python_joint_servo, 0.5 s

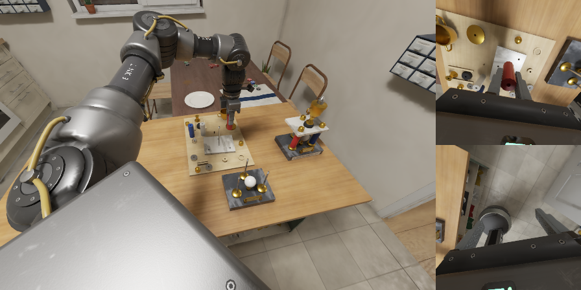R joints 127 40 -128 101 -72 25 145, 528 -352 264, 0 0 -100, 0 -100 0, 110. L joints 106 40 -119 81 -74 15 -88, 585 390 164, 0 0 -100, -62 -79 0, 25. Torso joints 763. Base. Head 41 48. Camera 111 52 638, 51 44 -74, 65 -76 0
right.servo_j([2.209, 0.691, -2.241, 1.755, -1.257, 0.429, 2.539])
right.gripper.move(0.110)
left.servo_j([1.857, 0.696, -2.074, 1.413, -1.288, 0.262, -1.534])
left.gripper.move(0.025)
torso.move(0.763)
base.move(0.000, 0.000, 0.000)
head.move(0.711, 0.834)

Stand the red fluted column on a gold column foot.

right.servo_j([2.211, 0.691, -2.241, 1.753, -1.258, 0.431, 2.536])
left.servo_j([2.008, 0.667, -2.054, 1.960, -1.254, 0.239, -0.975])
left.gripper.move(0.019)
torso.move(0.762)
base.move(0.000, 0.000, 0.001)
